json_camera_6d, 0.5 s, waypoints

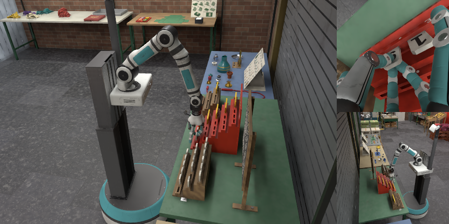R 183 138 1773, 6 86 51, 98 6 -21, 5, tips 0 -10 146, 89 -29 145, 7 9 146, -6 8 146, -89 -29 145. Base. Camera 1144, -5 -84 -54
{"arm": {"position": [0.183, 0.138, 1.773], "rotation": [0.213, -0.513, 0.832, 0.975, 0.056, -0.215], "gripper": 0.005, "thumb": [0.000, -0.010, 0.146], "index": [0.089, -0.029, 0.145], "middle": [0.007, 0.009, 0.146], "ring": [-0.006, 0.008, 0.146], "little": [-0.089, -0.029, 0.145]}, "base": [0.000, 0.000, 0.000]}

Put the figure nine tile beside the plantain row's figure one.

{"arm": {"position": [0.183, 0.141, 1.774], "rotation": [0.212, -0.512, 0.832, 0.975, 0.055, -0.215], "gripper": 0.007, "thumb": [0.000, -0.012, 0.146], "index": [0.089, -0.029, 0.145], "middle": [0.007, 0.010, 0.146], "ring": [-0.007, 0.010, 0.146], "little": [-0.089, -0.029, 0.145]}, "base": [0.000, 0.000, 0.000]}
